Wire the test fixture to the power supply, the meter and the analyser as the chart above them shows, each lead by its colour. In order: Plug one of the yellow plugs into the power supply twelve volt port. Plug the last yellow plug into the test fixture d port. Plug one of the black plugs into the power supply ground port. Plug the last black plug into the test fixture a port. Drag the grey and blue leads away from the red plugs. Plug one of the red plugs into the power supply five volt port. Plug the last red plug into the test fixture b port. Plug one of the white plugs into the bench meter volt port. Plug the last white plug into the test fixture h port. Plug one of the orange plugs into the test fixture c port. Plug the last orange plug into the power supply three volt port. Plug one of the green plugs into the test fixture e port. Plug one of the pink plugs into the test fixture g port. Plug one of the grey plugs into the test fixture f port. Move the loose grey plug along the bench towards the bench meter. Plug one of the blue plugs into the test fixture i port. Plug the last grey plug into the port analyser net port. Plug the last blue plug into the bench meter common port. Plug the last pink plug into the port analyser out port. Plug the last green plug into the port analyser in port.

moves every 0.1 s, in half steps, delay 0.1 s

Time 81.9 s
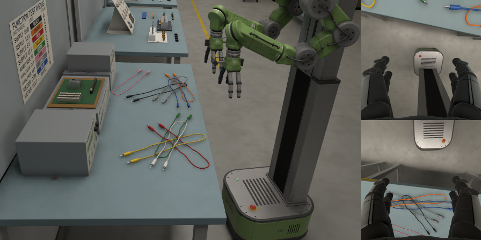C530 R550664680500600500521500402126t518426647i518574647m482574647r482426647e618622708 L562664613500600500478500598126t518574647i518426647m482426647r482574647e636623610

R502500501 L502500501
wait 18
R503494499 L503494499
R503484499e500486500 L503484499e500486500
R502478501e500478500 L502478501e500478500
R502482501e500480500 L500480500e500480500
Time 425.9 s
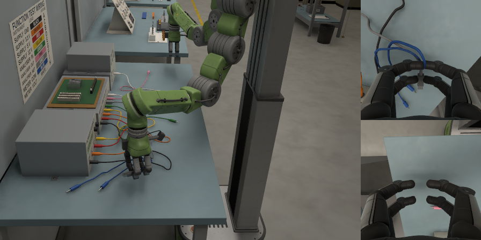C530 R499676747500600500507500400020t519482631i518518631m482518630r482482631e536626681 L475685483500600500543500410000t518508630i518498626m482488632r482512632e528634539

L503478499498494503500t501481484r500464469
L503454499496488507500
L503430499494482510500
L503418502492478514500
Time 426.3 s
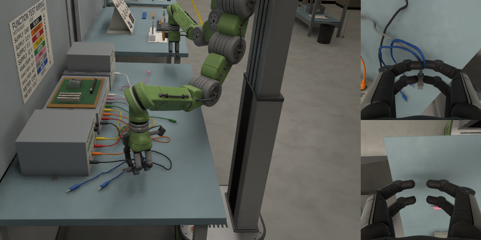C530 R499676747500600500507500400020t519482631i518518631m482518630r482482631e536626681 L475677483495600497550500413000t520508630i518498626m482488632r482512632e529634539

L501408503490476517500
L500406507488478521500
L499404509484482523500i500524481
L498404512482486524500
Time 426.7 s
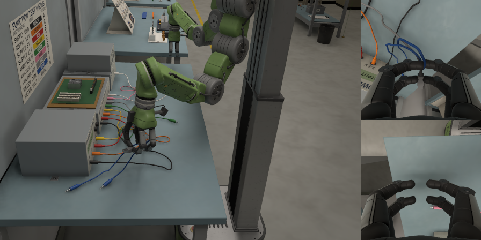C530 R499676747500600500507500400020t519482631i518518631m482518630r482482631e536626681 L475657484482597486563500422000t520508630i518498627m482488632r482512632e532634542

L496406516480490523500i500524480m500536470
L494408522480494523500
L491410527480498523500
L488410532481504521500
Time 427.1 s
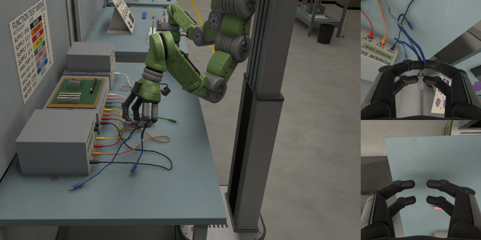C530 R499676747500600500507500400020t519482631i518518631m482518630r482482631e536626681 L473638488467590470567500425000t520508630i518498627m482488632r482512633e534634546

L485414538483508522500
L482418540484510521500
L480422544485512519500e490496506
L477428549487514518500e487494506
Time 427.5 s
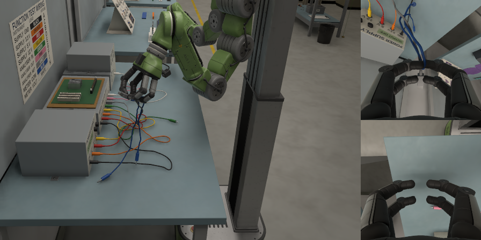C530 R499676747500600500507500400020t519482631i518518631m482518630r482482631e536626681 L468620496452579462562500421000t520508630i518498627m482488632r482512633e533633548

L475432552488516516500e489490507
L475436552491516516500
L476440553492516514500
L478446554493516512500m500536469
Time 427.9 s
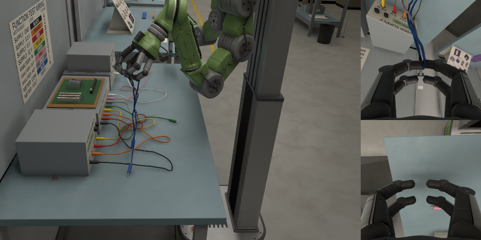C530 R499676747500600500507500400020t519482631i518518631m482518630r482482631e536626681 L463608506441571462554500416000t520508630i518498627m482488632r482512633e531631549

L480452555494516510500
L483458555497518510500
L486462552498516508500
L490466550499516506500
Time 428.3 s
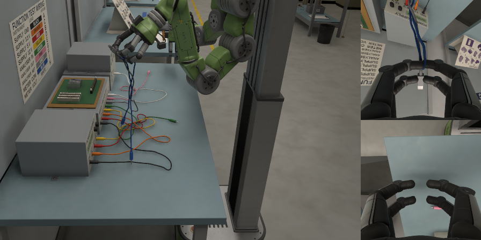C530 R498676747500600500507500400020t519482631i518518631m482518630r482482631e536626681 L457597519431565468542500409000t520508630i518498627m482488632r482512633e527628552

L490472545498514503500
L493478537499512502500
L496488523
hold
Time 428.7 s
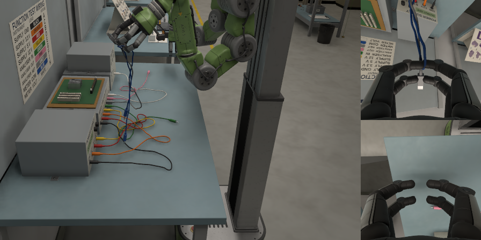C530 R499676747500600500507500400020t519482631i518518631m482518630r482482631e536626681 L455593527428564473535499406000t520508630i518498627m482488632r482512633e526625554

L503498499
hold
hold
hold
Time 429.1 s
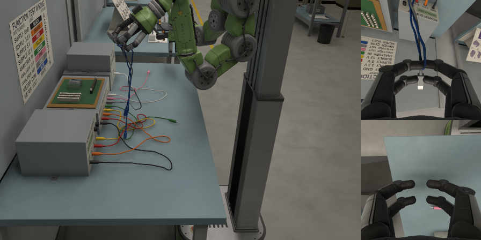C530 R499676747500600500507500400020t519482631i518518631m482518630r482482631e536626681 L455593527428564473535500406000t520508630i518498627m482488632r482512633e526625554

hold
hold
hold
hold
